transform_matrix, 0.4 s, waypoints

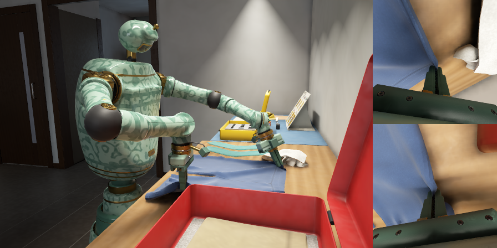R 370 -205 57, -1 6 -100, 3 -100 -6, 4. L 673 203 31, 43 -7 -90, 75 58 31, 3. Base. Camera 685 -1079 432, -32 93 -17, 95 32 -3
right matrix: 1.000 0.025 -0.009 0.370 0.026 -0.998 0.063 -0.205 -0.007 -0.063 -0.998 0.057; gripper: 0.004
left matrix: -0.503 0.750 0.428 0.673 0.811 0.581 -0.066 0.203 -0.299 0.314 -0.901 0.031; gripper: 0.003
base: 0.000 0.000 0.000

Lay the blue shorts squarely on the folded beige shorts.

right matrix: 1.000 0.018 -0.010 0.369 0.019 -0.991 0.133 -0.218 -0.008 -0.133 -0.991 0.048; gripper: 0.002
left matrix: -0.504 0.750 0.429 0.673 0.811 0.582 -0.065 0.203 -0.298 0.315 -0.901 0.031; gripper: 0.001
